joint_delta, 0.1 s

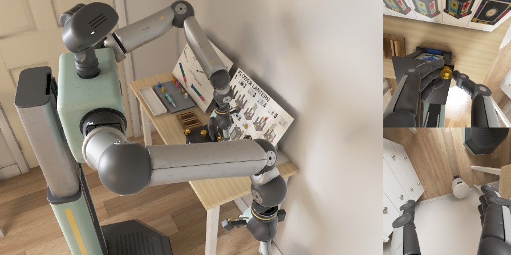R joints -5 127 -3 105 -70 33 22, 413 -531 354, 0 0 -100, 0 100 0, 126, tips 0 -75 145, 23 74 147, 0 74 147, -23 74 147. L joints 112 12 -131 100 -52 15 -79, 515 78 151, 0 2 -100, 27 -96 -2, 21, tips 0 18 145, 23 -15 146, 0 -20 147, -23 -14 146. Torso joints 760. Base. Camera 135 -968 1209, 18 72 -67, 97 -24 0

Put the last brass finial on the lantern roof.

R500501500499500501499500 L516490478510526502218485t500495499i500500500m500508498r500500500 T499 B500500500
